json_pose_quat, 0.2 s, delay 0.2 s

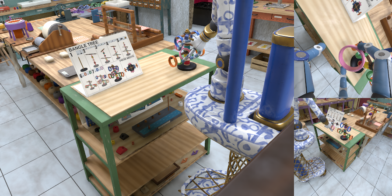R 427 -141 1027, 63 23 -74, 48 -86 14, 86, tips 0 -58 147, 46 22 146, -38 23 146. Base. Camera -467 881 1560, 67 -53 -51, -65 -75 -7
{"arm": {"position": [0.427, -0.141, 1.027], "rotation": [0.026, -0.897, -0.259, -0.358], "gripper": 0.086, "thumb": [0.000, -0.058, 0.147], "index": [0.046, 0.022, 0.146], "middle": [-0.038, 0.023, 0.146]}, "base": [0.000, 0.000, 0.000]}

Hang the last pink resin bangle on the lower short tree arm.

{"arm": {"position": [0.402, -0.199, 1.030], "rotation": [-0.051, -0.848, -0.376, -0.370], "gripper": 0.072, "index": [0.036, 0.021, 0.146], "middle": [-0.026, 0.021, 0.144]}}
